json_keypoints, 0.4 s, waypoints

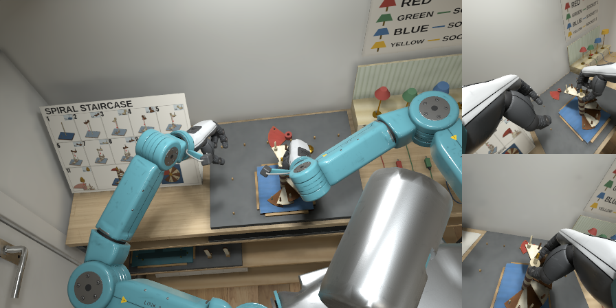R 480 66 973, 25 34 -91, 82 -58 1, 6, tips 15 31 124, 15 61 125, 7 44 63. L 502 208 1079, -14 -31 -94, -91 43 0, 16, tips 15 -25 124, 15 -69 125, 6 -44 74. Base. Camera -28 191 1953, 51 0 -86, -24 -96 -14
{"right": {"points": [449.3, 24.5, 1082.1, 468.8, 73.1, 973.4, 490.4, 58.0, 973.6], "thumb": [15.4, 31.2, 123.8], "index": [15.5, 60.8, 125.1], "middle": [6.6, 44.3, 63.4]}, "left": {"points": [518.9, 245.0, 1191.8, 485.4, 216.0, 1078.8, 518.2, 200.6, 1078.9], "thumb": [15.1, -25.2, 124.5], "index": [15.4, -69.4, 125.2], "middle": [6.3, -43.5, 74.1]}, "base": [0.0, 0.0, 0.000]}

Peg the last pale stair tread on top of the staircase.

{"right": {"points": [449.6, 24.6, 1081.7, 468.0, 74.0, 973.0, 491.8, 57.3, 973.3], "thumb": [15.8, 28.5, 124.0], "index": [15.7, 63.1, 125.6], "middle": [6.6, 43.4, 63.3]}, "left": {"points": [518.8, 245.2, 1191.9, 485.2, 216.3, 1078.9, 518.1, 200.9, 1079.0], "thumb": [15.4, -25.5, 124.5], "index": [15.3, -69.0, 125.1], "middle": [6.1, -44.2, 74.0]}, "base": [0.1, 0.0, 0.000]}
